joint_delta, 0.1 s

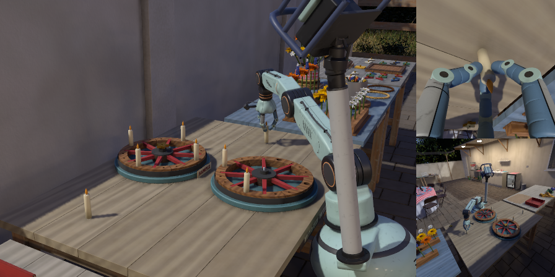R joints 49 57 28 2 80 42, 442 -558 82, 0 -17 -98, -1 -98 17, 15, tips 0 -14 147, 14 9 147, -14 8 146. Torso joints 158. Base. Camera -270 1341 753, 45 -83 -34, -88 -48 1

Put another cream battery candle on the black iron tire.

R500409644500447499485t500507497i492494496m507496497 B500500500
